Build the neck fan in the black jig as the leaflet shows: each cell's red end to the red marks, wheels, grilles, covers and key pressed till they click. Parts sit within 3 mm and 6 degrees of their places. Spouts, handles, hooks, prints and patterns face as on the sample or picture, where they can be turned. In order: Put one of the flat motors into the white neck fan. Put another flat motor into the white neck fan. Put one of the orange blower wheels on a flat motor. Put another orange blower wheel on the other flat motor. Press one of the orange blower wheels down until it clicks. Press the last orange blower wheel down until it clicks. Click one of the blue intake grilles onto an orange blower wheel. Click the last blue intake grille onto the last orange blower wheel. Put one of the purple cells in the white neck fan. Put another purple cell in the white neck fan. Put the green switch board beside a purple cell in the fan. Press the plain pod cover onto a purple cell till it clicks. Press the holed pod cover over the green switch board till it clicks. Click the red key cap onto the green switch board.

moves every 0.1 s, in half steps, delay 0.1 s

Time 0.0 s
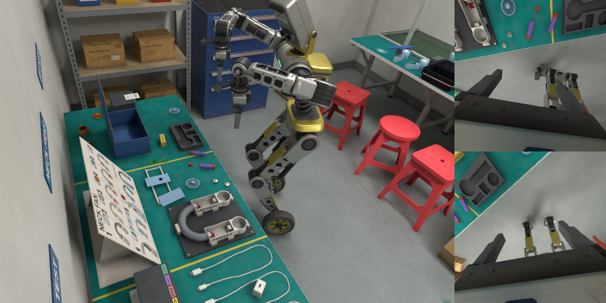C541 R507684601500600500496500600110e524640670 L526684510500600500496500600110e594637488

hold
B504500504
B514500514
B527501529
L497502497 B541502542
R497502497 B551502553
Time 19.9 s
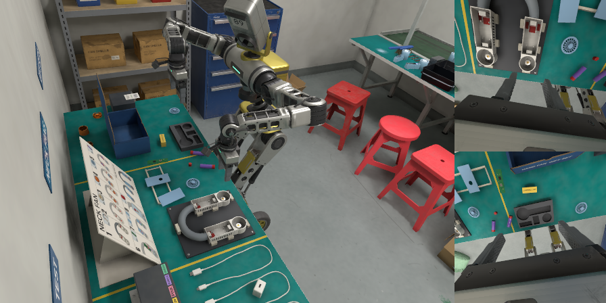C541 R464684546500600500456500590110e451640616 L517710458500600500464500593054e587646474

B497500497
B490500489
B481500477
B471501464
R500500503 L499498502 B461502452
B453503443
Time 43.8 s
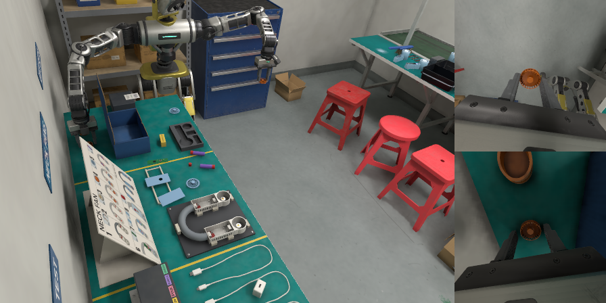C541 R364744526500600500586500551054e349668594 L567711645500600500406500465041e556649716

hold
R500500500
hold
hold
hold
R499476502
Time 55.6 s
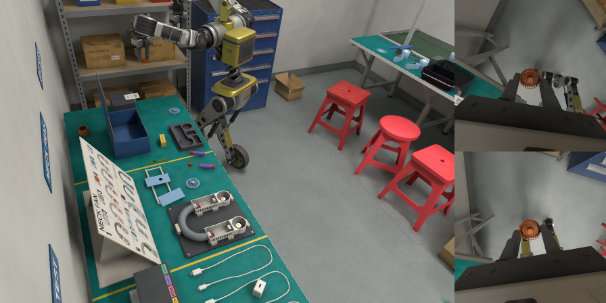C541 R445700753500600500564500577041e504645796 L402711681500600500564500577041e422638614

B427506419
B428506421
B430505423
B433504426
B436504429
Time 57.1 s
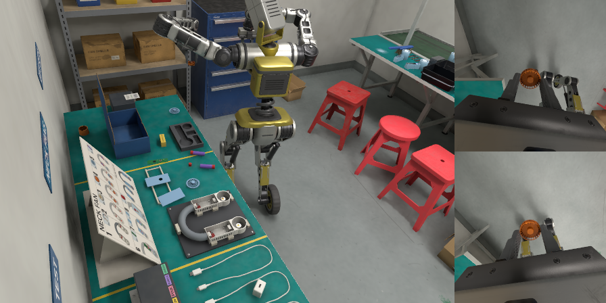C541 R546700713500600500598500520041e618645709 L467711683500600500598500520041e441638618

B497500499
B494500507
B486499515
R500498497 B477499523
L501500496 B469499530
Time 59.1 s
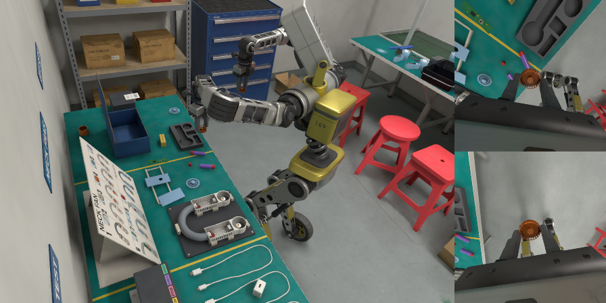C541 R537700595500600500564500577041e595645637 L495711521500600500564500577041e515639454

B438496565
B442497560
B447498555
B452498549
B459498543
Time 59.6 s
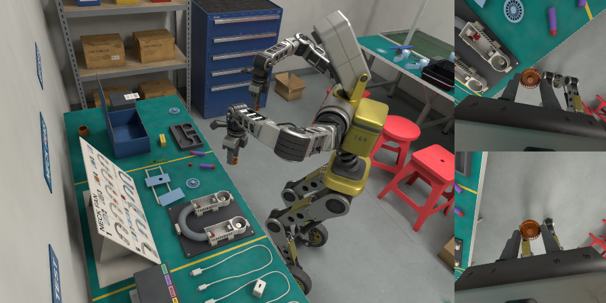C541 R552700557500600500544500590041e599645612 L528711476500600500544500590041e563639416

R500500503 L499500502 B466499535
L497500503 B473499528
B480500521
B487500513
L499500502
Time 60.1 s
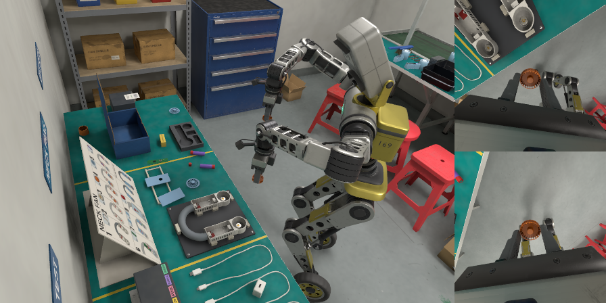C541 R563700539500600500533500594041e603645600 L549711456500600500533500595041e592638401

hold
hold
R499500502
L500500500
hold
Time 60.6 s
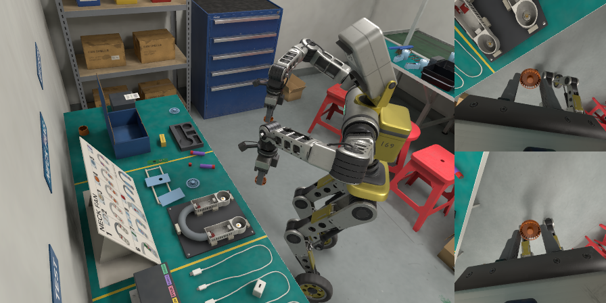C541 R564700538500600500532500595041e603645599 L551711455500600500532500595041e594638400

hold
hold
B502500503
B509500512
B519500526
L498502499 B529501540
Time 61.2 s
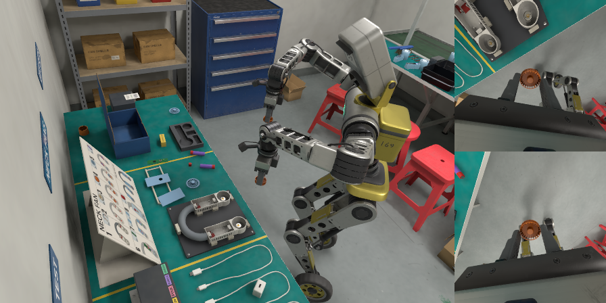C541 R563700538500600500531500595041e601646599 L550711454500600500530500595041e594638399

B537502551
R497500497 B544503561
B549503569
L500500497 B553503574
R501500498 B555504576
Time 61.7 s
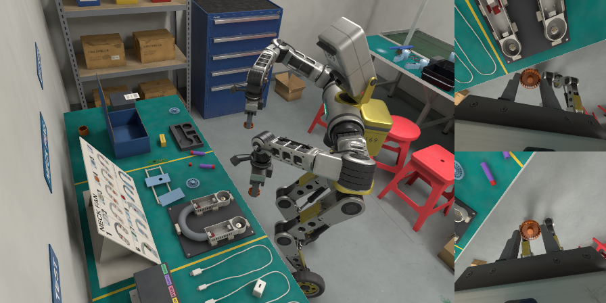C541 R538700522500600500511500599041e564645590 L543711438500600500511500599041e596638393

R501500498 B554504576
B552504573
B548503568
B543502560
B536502551
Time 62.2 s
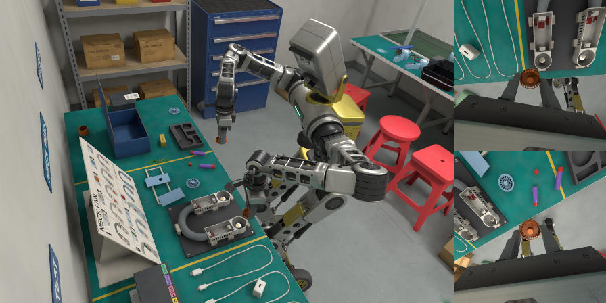C541 R511700494500600500484500599041e517645566 L538711414500600500484500599041e602639385

R502500501 L500500503 B528501539
B518501526
R500500503 B508500512
R502498504 L499498502
hold
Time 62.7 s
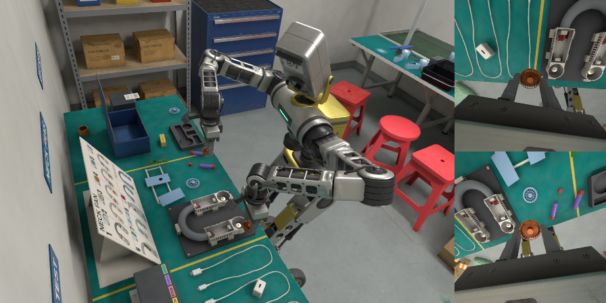C541 R501700479500600500472500596041e498646551 L538712403500600500471500596041e605638383

hold
hold
L497512516
L494526532
L489540549
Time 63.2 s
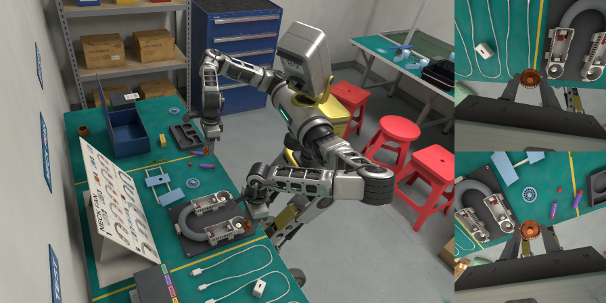C541 R501700479500600500472500596041e499645551 L538712404500600500471500596041e604638383

L486550562
L483556568
L484556563
L489554552
L492548536
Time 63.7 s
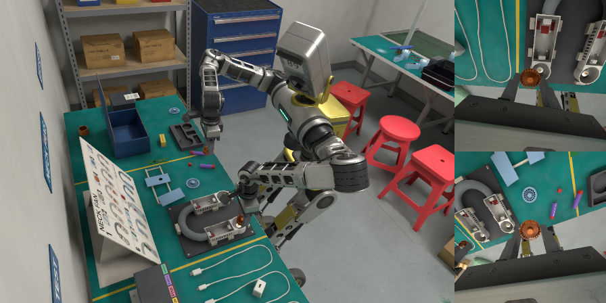C541 R501700479500600500472500596041e498645551 L534725420500600500471501596041e586633387

L496534520
L499522507
L499512502
L500506500
L500502500
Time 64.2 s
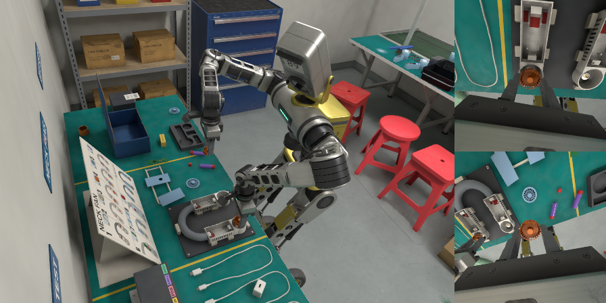C541 R501700479500600500472500596041e498645551 L533734425500600500471500596041e577634389

L500502500
hold
hold
hold
L500504500
L497510500
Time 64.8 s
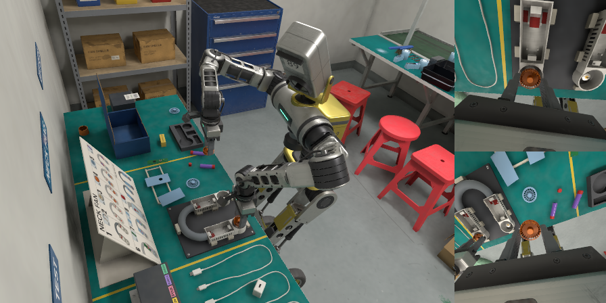C541 R501700479500600500472500596041e498645551 L533734425500600500471500596041e576634389

L497514500
L499512502
L500508500
L500506500
L500504500
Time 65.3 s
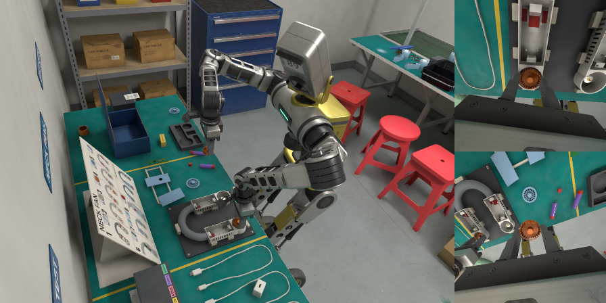C541 R501700479500600500472500596041e498645551 L532737425500600500471500596041e574635390

L500504500
hold
hold
hold
L500500500500500500505
hold
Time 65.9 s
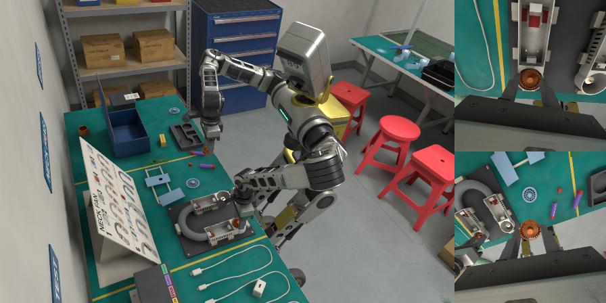C541 R501700479500600500472500596041e498645551 L532738425500600500471500596041e574635390

hold
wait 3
L500498500
hold
L500498500
hold
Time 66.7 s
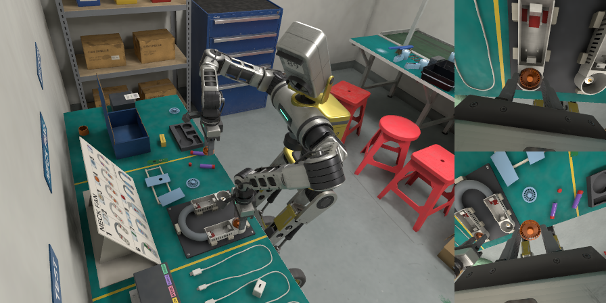C541 R501700479500600500472500596041e498645551 L532737425500600500471500596046e574635390

hold
hold
L500500500500500500461
hold
hold
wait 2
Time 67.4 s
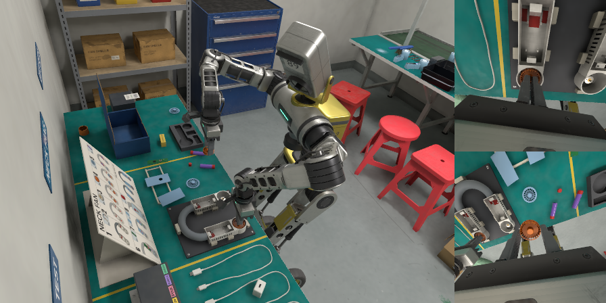C541 R501700479500600500472500596041e498645551 L532737425500600500471500596004e574635390

hold
L500504500
L500512500
L500520500
L500520500
L501526498
L501532498501500498500
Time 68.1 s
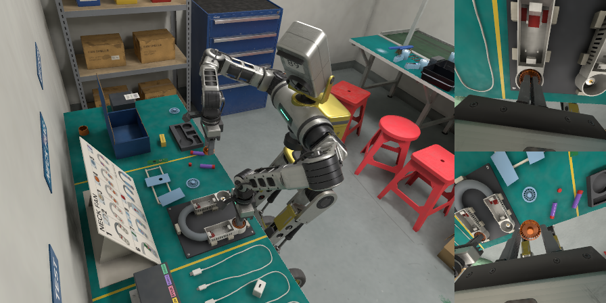C541 R501700479500600500472500596041e498645551 L532739425499600499471500596004e573636390

L501534498
hold
hold
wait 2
L501516498
L501500498
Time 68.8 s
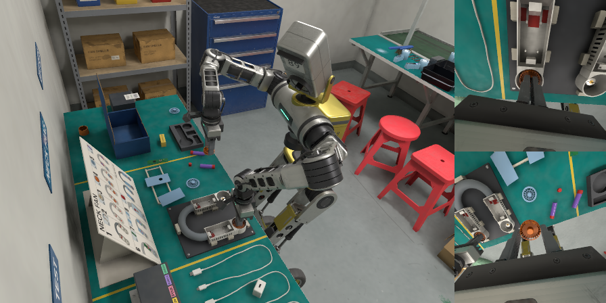C541 R501700480500600500472500596041e498646551 L532739425500600499472501596004e572636390

L501484498
R501500498 L503464500
R509512489 L503436500
R518530476 L505414497
R527550460 L507398495
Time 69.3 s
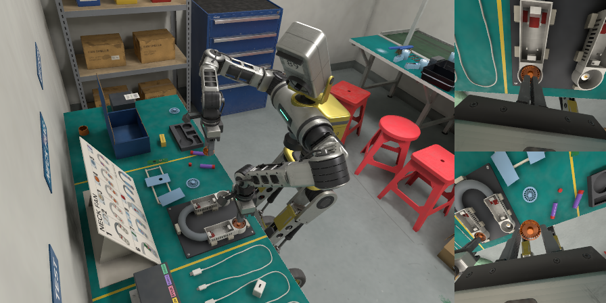C541 R502701478500600500472500596041e498646551 L532731425500600500471500596004e578633389

R534562450 L507392495
R542568443 L507392495
R543570442 L507392495
R539570444 L507390495
R538568448 L507390495
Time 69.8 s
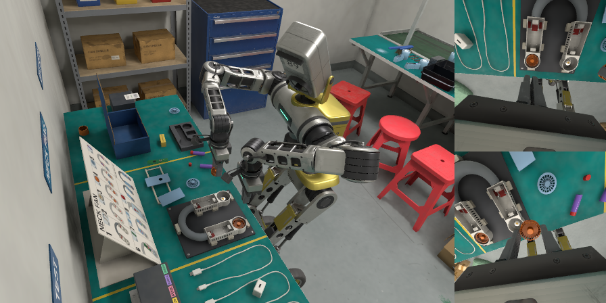C541 R511717465500600500472500596041e499653536 L534703424500600500472500596004e594626390

R530562460 L507392495
R521554470 L507396495
R509540484 L505408497
R504526493 L504424498
R501514498 L501446498
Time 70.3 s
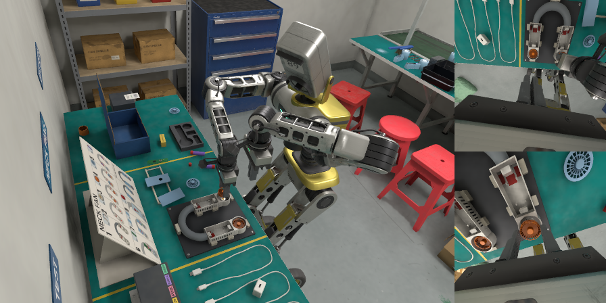C541 R518732456500600500472500596041e503662524 L536675423500600501472499596004e603621393

R502508501 L501464498e499496504
L501484498
hold
hold
hold
L500500500
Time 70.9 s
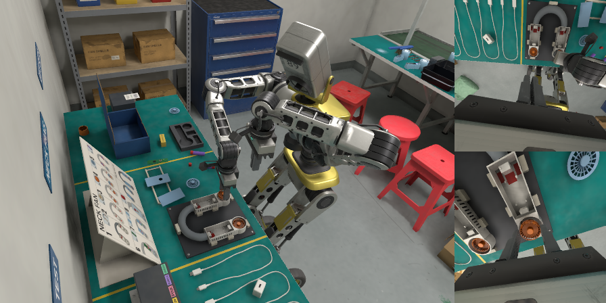C541 R518734456500600500472500596041e503663524 L537667422500600500472500596004e603619395

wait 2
R499506502
R497510503
R499512502
R500510500
R500508500
R500506500
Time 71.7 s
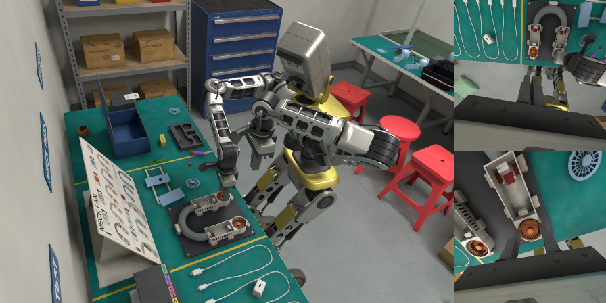C541 R518736456500600500472500596041e502664524 L537667422500600500472500596004e603619395

R500506500
hold
hold
hold
hold
R500502500502500501505
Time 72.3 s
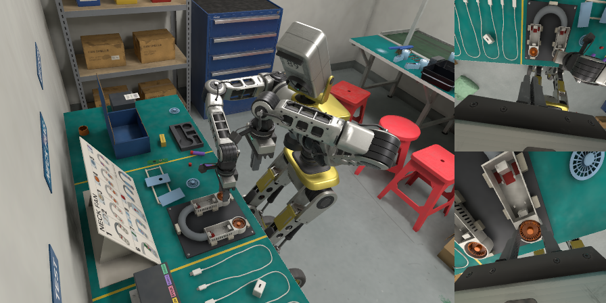C541 R518737456500600500472500596041e503665524 L537667422500600500472500596004e603619395

hold
R500500500500500500500
hold
R500498500
hold
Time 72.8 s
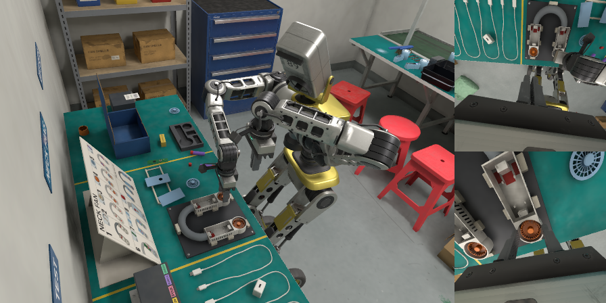C541 R518738456500600500472500596046e503665524 L537667422500600500472500596004e603619395

hold
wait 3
R500500500500500500461
hold
hold
hold
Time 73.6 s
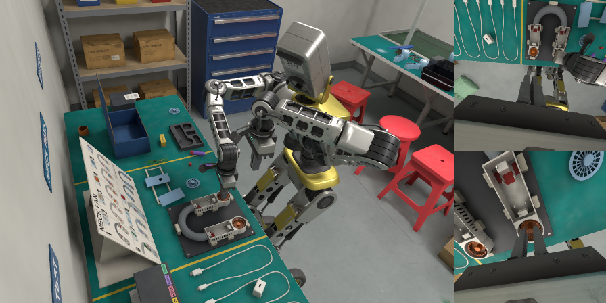C541 R518737456500600500472500596005e503665524 L537667422500600500472500596004e603619395

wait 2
R500504500
R500512500
R500520500
R500520500
R502526501
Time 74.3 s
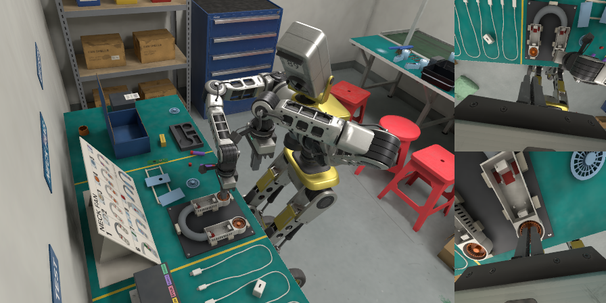C541 R518738456500600500472500596005e503665524 L537666422500600500472500596004e603619395

R502532501
R502534501
hold
hold
hold
R502518501
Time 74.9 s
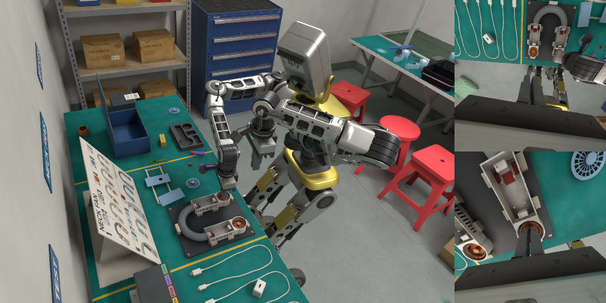C541 R518739456499600500472500596005e503666524 L537667423500600500472500596004e603619395

R502500501
R502484501
R498470506e498474509
R485462535500502500500
R469466566500506500523
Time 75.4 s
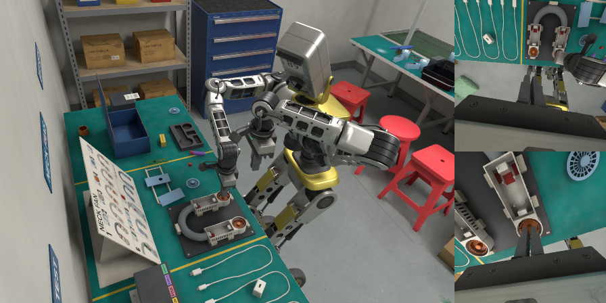C541 R517735457500600500472500596005e502663524 L537667422500600500472500596004e603619395

R459480589500508500500
R457494601500510500500
R456500605500510500500
R453500605500510500500
R453500605501512498500
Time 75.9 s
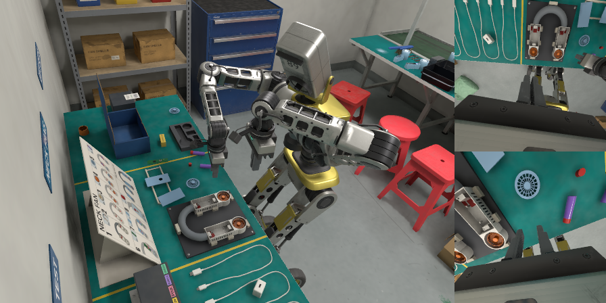C541 R506731482500600499480500598028e496658548 L537667422500600500472500596004e603619395

R453500605501512498500
R453502605502512501500e514494603
R453500605502514501500e522492599
R454500604500514500500
R454500604501514498500
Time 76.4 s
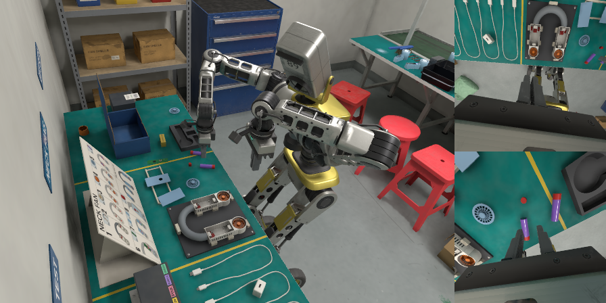C541 R494731510500600500491500600028e498657577 L537667422500600500472500596004e603619395

R453500605503514500500
R453500605502514501500
R454500604500512500500
R454500604500512500500e545506564
R453500605502514501500e545504555
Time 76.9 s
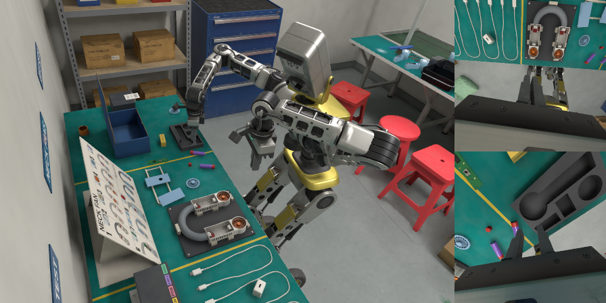C541 R481731538500600499503501600028e509660601 L537667422500600500472500596004e603620395

R453500605502514501500e543508548
R454502606501512498500e541512544
R453500605500512500500e533508532
R454500604502512501500
R454500604502510501500
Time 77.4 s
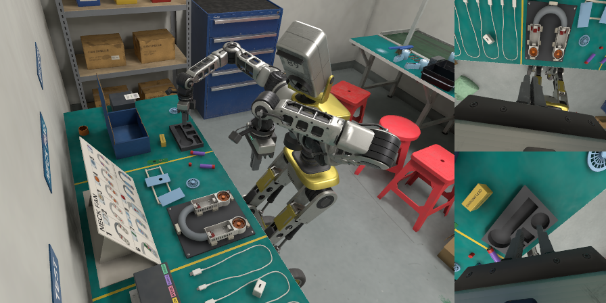C541 R469731566500600500515500599028e520662613 L537667422500600500471500596004e603619395

R453498605500510500500
R453500605500508500500
R453500602502506501500
R455502599502504501500
R460508588
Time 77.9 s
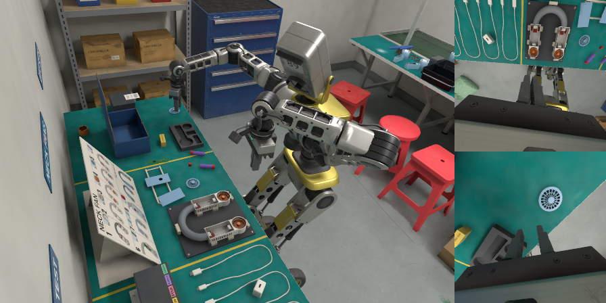C541 R457731594500600500523500597028e524664617 L537667422500600500472500596004e603619395

R468516570
R479520542
R491520519
R498516506
hold
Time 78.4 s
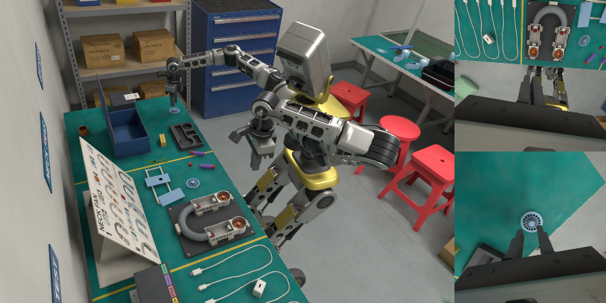C541 R451735607500600500523500597028e522666615 L537667422500600500472500596004e603619395

hold
hold
R500500500
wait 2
R500526503501502498500
R502546504e488506489
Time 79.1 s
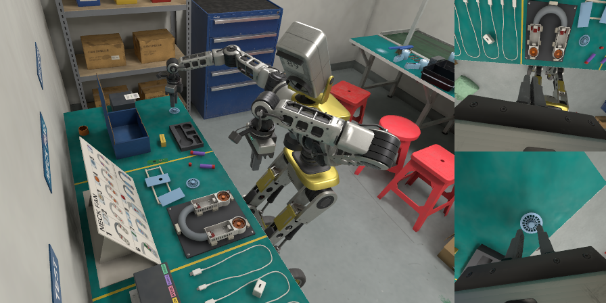C541 R451736607499600500523500597028e521666615 L537667422500600500472500596004e603619395

R500544503
R500526503
R500516500
R500508500
R500504500
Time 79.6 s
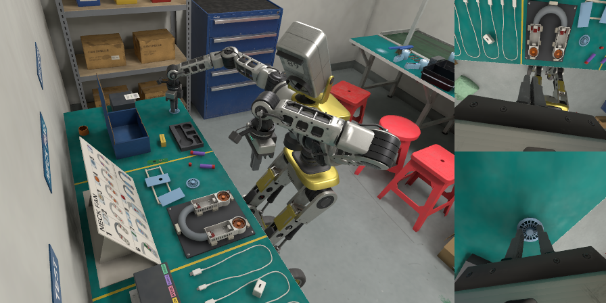C541 R451745608500600501524499597028e520668613 L537667422500600500472500596004e603619395

R500502500
R500502500
hold
R500500500498500499481
hold
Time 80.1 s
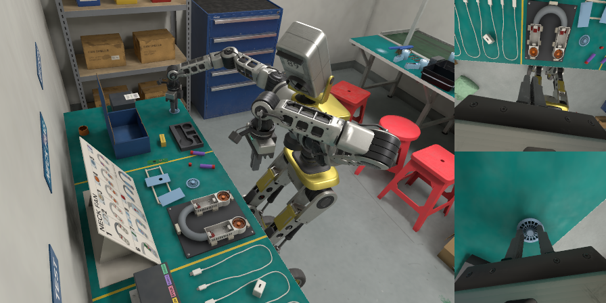C541 R451745608500600500524500597027e519668613 L537667422500600500472500596004e603619395

hold
hold
R500500500500500500494
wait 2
R500486500
R500466497
R507442483500498500500
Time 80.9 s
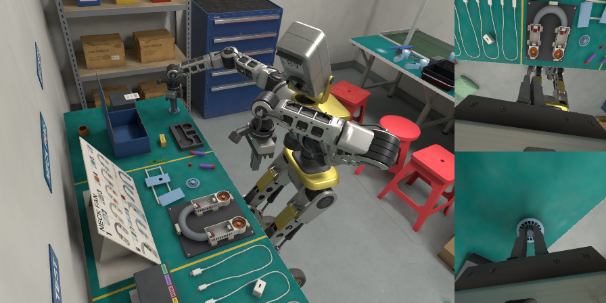C541 R451743608501600500524500597015e519668613 L537667422500600500472500596004e603619395

R516432464500496500500
R529442437500496500500
R538464414500496500500
R543484402500496500500
R543496399500496500500
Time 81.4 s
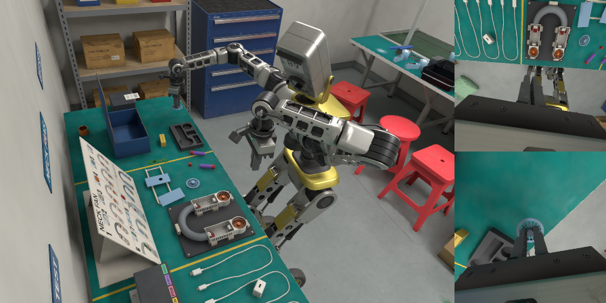C541 R458730592500600500521500598015e524664617 L537667422500600500472500596004e603619395

R545500398498494499500e489490491
R545502398498494499500
R545500398498494499500
R545500398498494499500
R545500398498494499500
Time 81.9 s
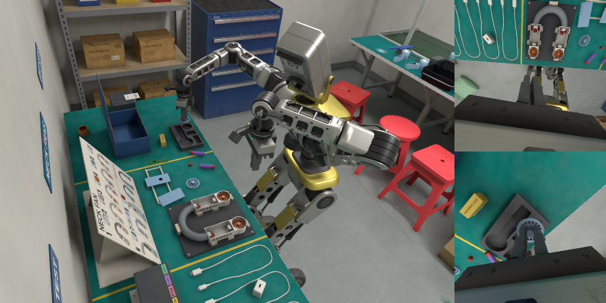C541 R469730565500600500516500599015e522662615 L537667422500600500472500596004e603619395

R543500399500494500500
R543500399500494500500e459486456
R543500399498494499500e455482445
R545500398498494499500
R545500398500494500500
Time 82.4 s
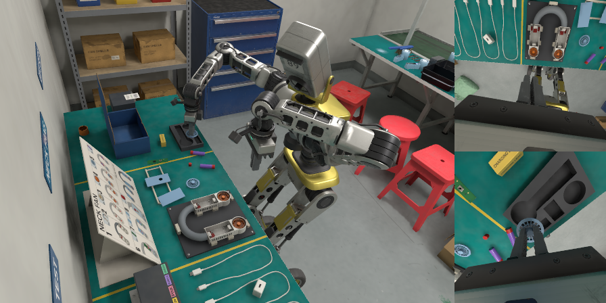C541 R481730538500600500510500599015e511659604 L537667422500600500472500596004e603619395

R543500399500492500500
R543500399498492499500
R545500398498494499500e463490412
R545500398499494502500e468488406
R543500399499494502500e474496405
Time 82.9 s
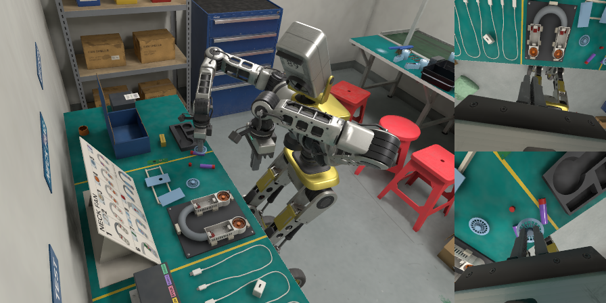C541 R493730511501600501504499600015e500657583 L537667422500600500472500596004e603619395

R543500399e481500401
R543500399498496499500e488500399
R543500399498494499500
R543500399
R543500399500496500500
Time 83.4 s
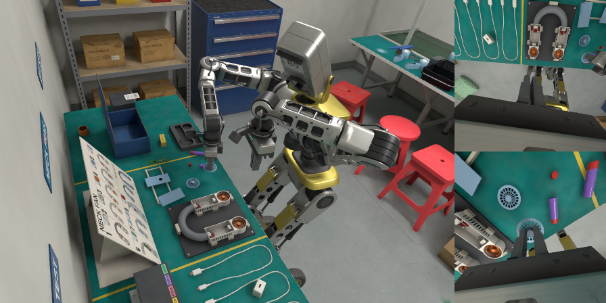C541 R504730484501600500499500600015e496656556 L537667422500600500472500596004e603619395

R543500399
R543502402499498502500
R537506415
R528512432
R517518459
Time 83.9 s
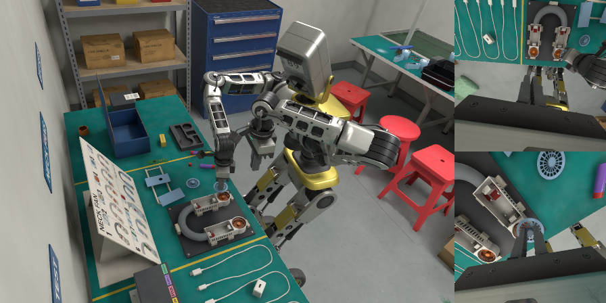C541 R515731459500600501498499600015e500659530 L537667422500600500472500596004e603619395

R507520483
R501514496
R498508499
hold
hold
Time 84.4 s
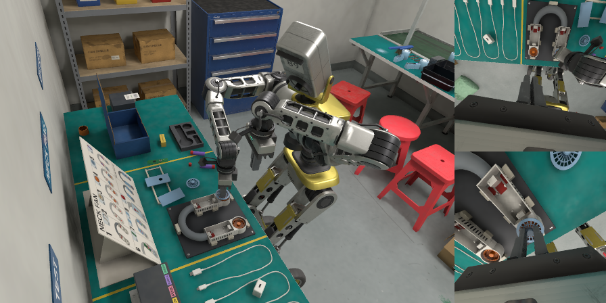C541 R517734455500600500498500600015e503662524 L537667422500600500472500596004e603619395

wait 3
R506500502
R509502505
R506504502
R502506501
R500508500
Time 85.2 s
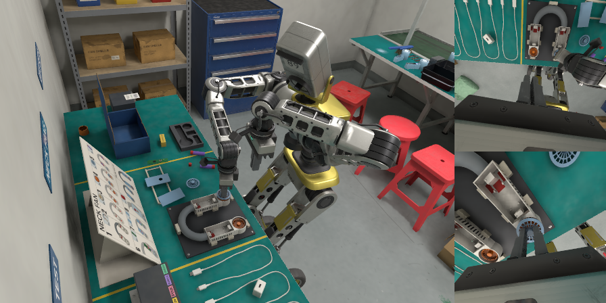C541 R518735456500600500498500600015e503662524 L537667422500600500472500596004e603619395

R500508500
R500506500
R500504500
R500506500
R500510500
